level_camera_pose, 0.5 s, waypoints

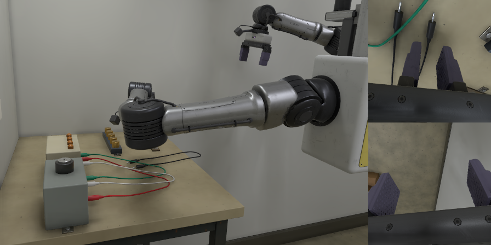R 276 47 1277, -13 99 2, -60 -10 79, 94. L -144 336 1026, -4 100 -3, -65 0 76, 24. Base. Camera 405, 1 24 97, 100 -5 0
R569512569487599502440490579094 L464584507496600497435500576024 B500500500

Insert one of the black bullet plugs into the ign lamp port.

L464598507496600497434500575024
